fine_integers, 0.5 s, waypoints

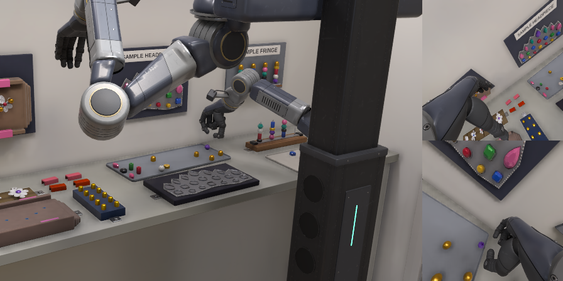R 503 -86 866, 5 1 -100, 100 5 5, 15, tips 17 26 107, 18 68 108, 7 43 75, -9 40 66, -21 39 60. L 355 402 1148, 0 0 -100, -100 0 0, 96, tips 15 12 123, 21 -106 124, 4 -106 125, -13 -107 122, -28 -104 102. Base. Camera -941 947 1434, 77 -55 -31, -57 -82 6
50290,-8560,86564,21438,22628,635,1487,1698,2570,10671,1756,6783,10781,655,4330,7454,-942,4035,6556,-2125,3881,5965,35509,40248,114837,22184,-22183,-14,9600,1504,1198,12309,2110,-10565,12424,399,-10619,12530,-1255,-10691,12154,-2815,-10436,10223,0,0,0

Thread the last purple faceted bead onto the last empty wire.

50521,-7370,84501,21577,22402,547,1489,1694,2576,10672,1768,6787,10827,656,4331,7465,-946,4050,6557,-2108,3881,5969,35461,40194,114868,22194,-22194,-14,9600,1504,1198,12309,2110,-10565,12424,399,-10618,12530,-1255,-10691,12154,-2815,-10436,10223,-3,1,1
